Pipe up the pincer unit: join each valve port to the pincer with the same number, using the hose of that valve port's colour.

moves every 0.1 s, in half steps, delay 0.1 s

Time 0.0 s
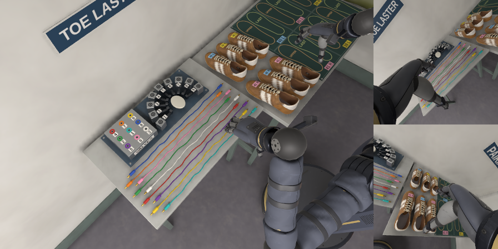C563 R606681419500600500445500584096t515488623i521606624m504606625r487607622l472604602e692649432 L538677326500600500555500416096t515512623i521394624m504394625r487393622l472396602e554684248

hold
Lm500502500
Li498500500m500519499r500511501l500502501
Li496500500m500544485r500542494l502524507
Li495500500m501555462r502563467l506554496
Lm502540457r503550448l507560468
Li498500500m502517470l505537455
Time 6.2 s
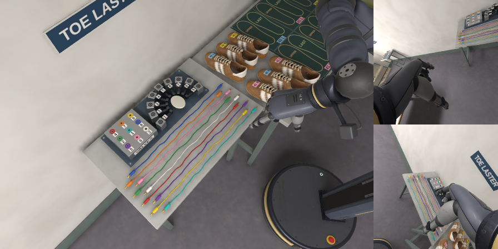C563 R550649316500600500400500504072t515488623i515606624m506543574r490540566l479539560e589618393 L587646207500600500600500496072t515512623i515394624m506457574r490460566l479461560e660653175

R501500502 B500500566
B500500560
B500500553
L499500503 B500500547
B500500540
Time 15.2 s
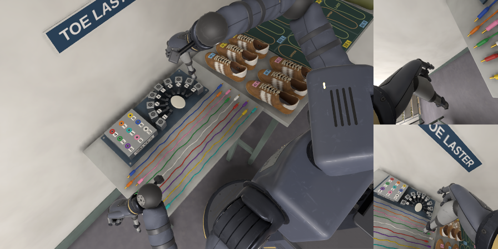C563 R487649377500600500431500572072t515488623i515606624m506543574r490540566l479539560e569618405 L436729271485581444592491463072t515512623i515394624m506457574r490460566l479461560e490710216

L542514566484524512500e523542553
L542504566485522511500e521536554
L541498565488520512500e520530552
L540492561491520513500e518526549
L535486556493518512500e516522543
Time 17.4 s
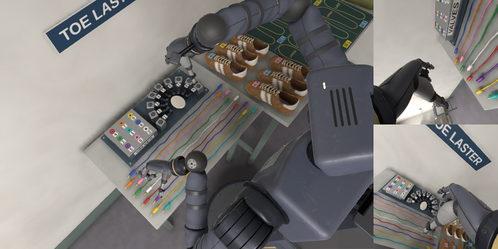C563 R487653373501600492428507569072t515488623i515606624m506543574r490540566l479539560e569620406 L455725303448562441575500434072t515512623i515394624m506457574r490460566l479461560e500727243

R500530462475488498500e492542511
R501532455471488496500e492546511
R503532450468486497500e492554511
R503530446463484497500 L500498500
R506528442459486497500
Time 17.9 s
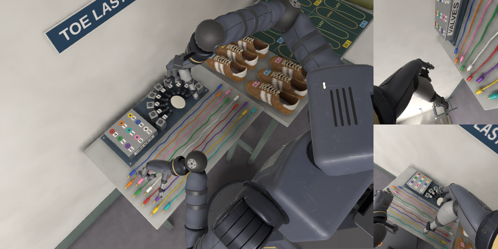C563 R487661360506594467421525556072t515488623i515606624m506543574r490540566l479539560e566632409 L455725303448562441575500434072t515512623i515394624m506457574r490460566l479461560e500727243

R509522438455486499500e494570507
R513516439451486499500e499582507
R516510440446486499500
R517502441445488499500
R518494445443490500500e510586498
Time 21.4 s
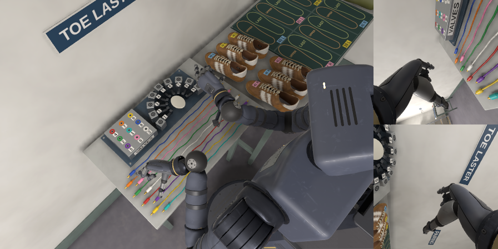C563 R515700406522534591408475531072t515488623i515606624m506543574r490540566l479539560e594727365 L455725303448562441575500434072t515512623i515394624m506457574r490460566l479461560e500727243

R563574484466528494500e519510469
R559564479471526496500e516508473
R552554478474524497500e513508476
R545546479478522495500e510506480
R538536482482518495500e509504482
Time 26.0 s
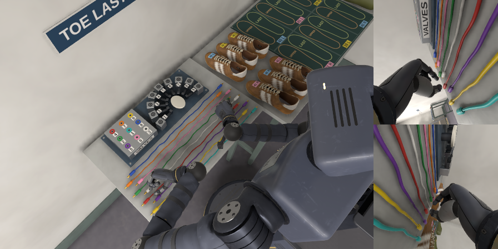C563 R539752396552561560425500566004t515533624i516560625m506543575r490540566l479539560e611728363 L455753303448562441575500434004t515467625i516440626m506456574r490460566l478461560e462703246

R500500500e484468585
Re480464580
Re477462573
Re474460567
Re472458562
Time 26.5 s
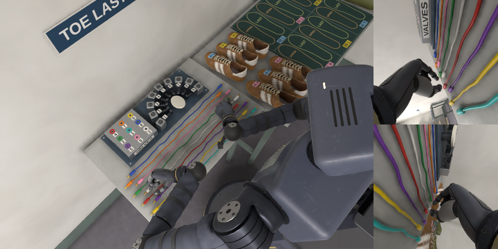C563 R539753397552561560425499566004t515533624i516560625m506543575r490540566l479539560e607721380 L455753303448562441575500434004t515467625i516440626m506456574r490460566l478461560e462703246

Re471460556
R500500500
hold
Re497496504
hold
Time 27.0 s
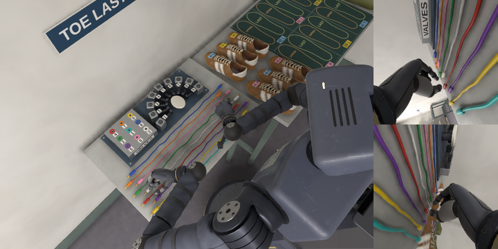C563 R539753397552561559425500566004t515533624i516560625m506543575r490540566l479539560e602713391 L455753303448562441575500434004t515467625i516440626m506456574r490460566l478461560e462703246

hold
R511520508 L496522495
R518536516 L494540492
R518534516498500501500 L494536492498500501500
R512522512498500501500 L494522492
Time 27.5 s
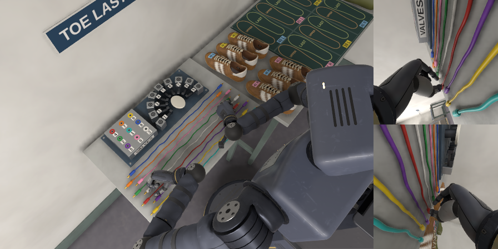C563 R541756398552561559425500566004t515533624i516560625m506543575r490540566l479539560e604713391 L455757302448562441575500434004t515467625i516440626m506456574r490460566l478461560e463704245

R509512509 L491510491
R503506505 L490506487
R499502503 L488504488i499497500
L491500491
hold
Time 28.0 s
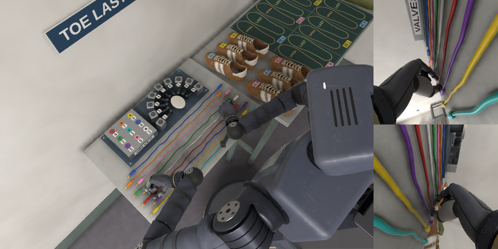C563 R543760401552562559425500566004t515533624i516560625m506543575r490540566l479539560e607713391 L452760299447561441575500434004t515467625i516440625m506456574r490460566l478461560e463703243

hold
Li500501500
Li500501500
hold
Rt500505500i500496500 L500500500t500494500i500505500
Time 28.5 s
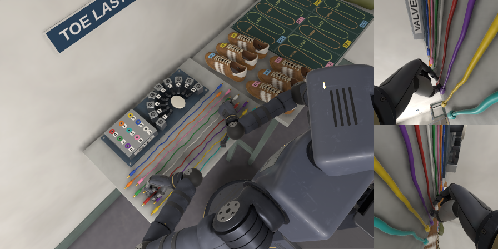C563 R543760401552562559425500566004t515533624i516560625m506543575r490540566l479539560e607713391 L452760299447561441575500434004t515467625i516440625m506456574r490460566l478461560e463703243

R500502500 L500502500
R500504500t500505500i500495500 L500504500t500494500i501505500
Rt500504500i501495500 Lt500494500i501506500
Rt500504500i501495500 Lt500494500i501506500
Rt500505500i501494499 Lt500493499i501508498
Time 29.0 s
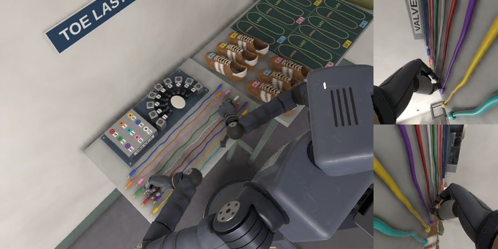C563 R543760401552562559425500566000t515538625i516556626m506543575r490540566l479539560e606713391 L452760299447561441575500434000t515461625i516444626m506457574r490460566l478461560e463703243

Rt500506500i501493499 Lt500492499
Rt500507499i501492498 Lt501488496i502514496m500500499r500500499l501500499
Rt500505498i501494498 Lt502480492i504522492m500500497r500500497l501500497
Rt501514495i502485495m500500498r500500498l500500498 Lt503473489i506529487
Rt502522491i504478491m500500497r500500497 Lm500500497r500500497l501500497
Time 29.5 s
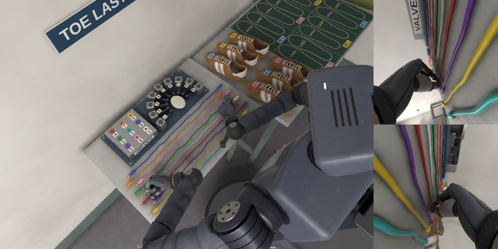C563 R543760400552562559425500566000t515539626i516555626m506543575r490540566l479539560e606713391 L452760299447561441575501434000t515460626i516445627m506456573r490460565l479461559e463703243

Rt503527489i505475489m500500497r500500497l500500497 Lm500500497r500500497l501500497
Rm500500497r500500497 Lm500500497r500500497
Rt502526489m500500497r500500497l501501497 Lm500500497r500500497l500500498
R500486500491500500500m500500497r500500497 L497488499501500488500m500500497r500500497l500500498e489482494
R498460501476502500500m500500497r500500497l500501498 L496462502503500474500m500500497l500499498e475464481
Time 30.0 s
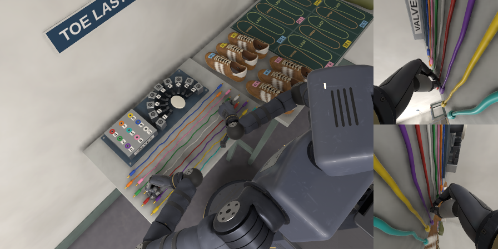C563 R543760400552562558425501566000t515539625i516554626m506544569r490540561l479540555e607712391 L452760299448562441575500434000t515459626i516444627m506456568r490460560l479461554e462701242

R496442502466502503500t502523491i504478491m500500497r500501497l500500498 L497442504506498466500m500500497r500499498e474456472
R495438498463502506500t501516494i503484494m500500497l500500498 L503438505510496464500t502480493i504523491m500500497l500499499e478456471
R494438496463504506500t501519493i503482493m500500497r500501498l500501498 L503438507512496464500t502482494i504521493m500499498r500499498l500499499e479454474
R492438497463506506500t500514495i502486495m500500497r500501498l500501498 L502440510512494464500t501485495i503518494m500499498r499499499l500499499
R489438496463508506500t501516494i503484494m500501498 L501438511511492466500t501485495i503517494m500499499
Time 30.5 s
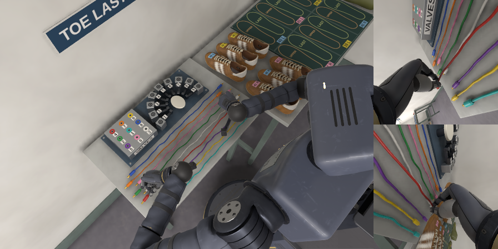C563 R542747399551578537426517565000t515539625i516554626m506544565r490541558l479541553e609708396 L453747300469577445574483434000t515459626i516445627m506456563r491460557l479459552e457692236

R486438493464508508500t501514495i503486495r499501499l500501499 L503436512511492466500r500498499l500499499
R483436492466510507500t501516494i503484494m500501499r499501499e479488512 L504436514513492465500
R479438492466510507500t500514495i501486495r499502499e474480519 L500436515513490465500
R471444494466512512500e475470527 L495442518513488467500
R465450496467514513500r500501500e477464531 L487450519516488468500r499499500
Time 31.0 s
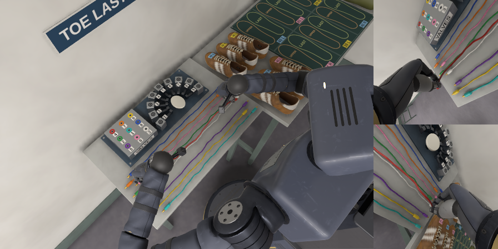C563 R536729396545589502430534562000t516539625i518554626m506545563r490543556l478542551e604702401 L454729305502589455570466437000t515460626i516446626m506455562r490457556l478458551e452681232

R462460498469514514500e482462528 L483460521519486469500
R458470495470514516500e489464525 L482470522520486473500
R460476494472514520500e499466522 L483478521523486474500
R460480494473514522500e505476515 L485482520524484476500
R462482494475516523500t500516495i502485495e506494504 L486482522526484479500
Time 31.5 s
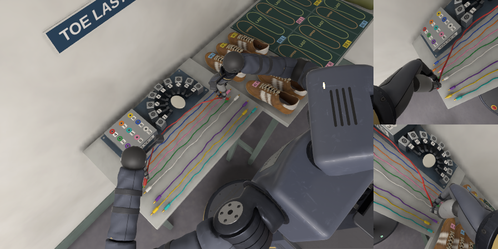C563 R526720394532591474432541561000t516539625i517554626m506545563r490543556l478542551e602694407 L451720311529591472568460439000t515460626i516446626m506455562r490457556l478458551e452677229

R464484493476516524500t501514495i502486495 L488484521528486480500
R467488491477514526500 L491488519528486480500
R469490490477514526500t501515495 L497490517528486480500
R472492487478514528500 L499492516529486482500
R474494488480514527500 L501494517529486482500
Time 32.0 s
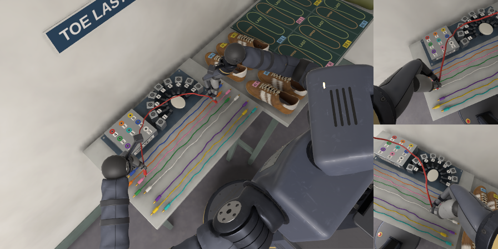C563 R515716391506587451431539561000t515537626i516552626m506545563r490543556l478542551e604696406 L449716317549587500569462438000t515460626i516446626m506455562r490457556l478458551e454674222

R476498487480514527500 L502496519529486482500
R476500487480514529500 L503500516532486483500
R482500491486510522500 L503500512524490489500
L502500504511496495500t501483494i503517494
R499500498499500503500 Lt501484495i503516495
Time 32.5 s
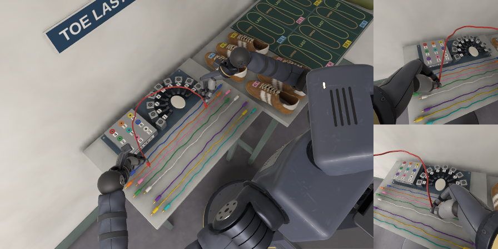C563 R508715387479575437430533563000t515537626i516552626m506545563r490543556l478542551e610704400 L450715323559575529571468437000t515460626i516446626m506455562r490457556l478458551e458670214

hold
hold
L500500500
hold
hold
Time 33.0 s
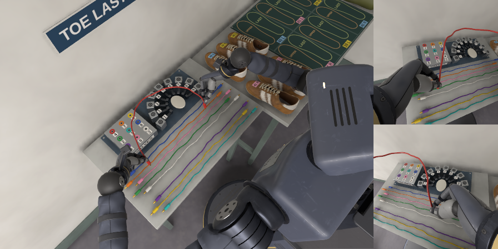C563 R508715387478575437429533563000t515537626i516552626m506545563r490543556l478542551e610704399 L450715323560575529571468437000t516460626i518445627m506455562r490457556l478458551e458670214

hold
hold
hold
hold
hold
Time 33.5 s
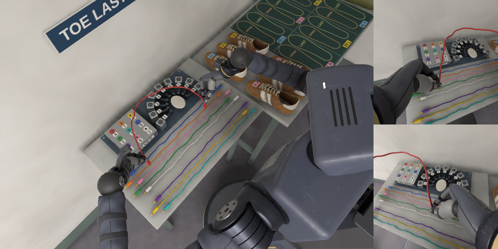C563 R508715387478575437429533563000t515537626i516552626m506545563r490543556l478542551e610704399 L450715323560575529571468437000t516460626i518445627m506455562r490457556l478458551e458670214

hold
hold
hold
hold
hold
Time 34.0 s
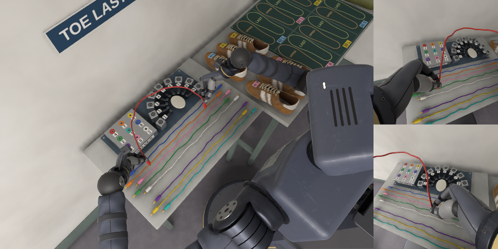C563 R508715387478575437429533563000t515537626i516552626m506545563r490543556l478542551e610704399 L450715323560575529571468437000t516460626i518445627m506455562r490457556l478458551e458670214

hold
hold
hold
hold
hold
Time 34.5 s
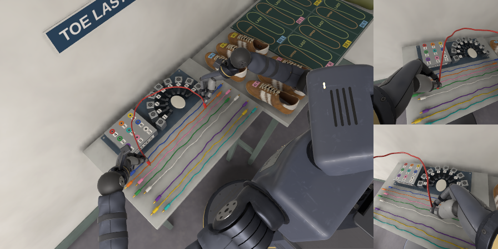C563 R508715387478575437429533563000t515537626i516552626m506545563r490543556l478542551e610704399 L450715323560575529571468437000t516460626i518445627m506455562r490457556l478458551e458670214

hold
hold
R469500514504514503500 L477500522503488507500
R439500531506526508500 L454500544509476514500
R423500538509528509500t500517495i502487496 L443500553509472515500t500483494i502518493
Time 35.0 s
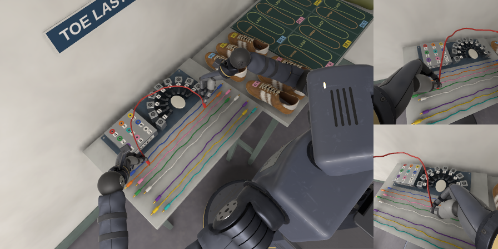C563 R505715388475575439432531566000t515537626i516552626m506545563r490543556l478542551e608705399 L448715325557576532574470439000t516460626i518445627m506455562r490457556l478458551e458672215

R421502539508528507500t501519494i503485495 L439500555509472515500t500481493i502520492
R421500539508526507500t501521493i503482493 L440500557509474515500t499479492i501522491
R423500538508524507500t501523491i503479491 L442500556507476514500t499477492i501525490
R421500539508522507500t500525490i501478490 L440500557506478513500t501475490i503527488
R421502539507520506500t500527489i501475489 L439500557508480512500t502472489i505528487e492534563
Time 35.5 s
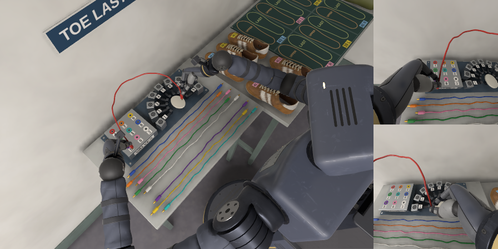C563 R483715399457576452448522582000t518538626i519553626m506545563r490543556l478542551e592706396 L432715340536579549589486457000t516460626i517445627m506455562r490457556l478458551e456684228

R419504540505518506500 L439504557507482510500e492528563
R419504540505516506500 L440506557504484509500
R421506539504514505500i503475489 L440508557503488507500
R423514538504512503500 L442514556503488507500
R428532536504512503500 L447532551503488507500
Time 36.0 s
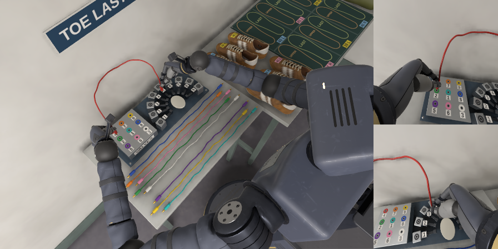C563 R461716410446576463460516590000t516539626i517553626m506545563r490543556l478542551e573702393 L414716356522579558596495471000t515459626i516444627m506455562r490457556l478458551e454692246

R439552531504510503500 L454552544503490507500
R461572520504506503500e468494479 L469570528
R481578511e485504483 L484576514
R495552504e494508487 L495552504
R500518500500502500500e497504495 Lt502476491i505526489
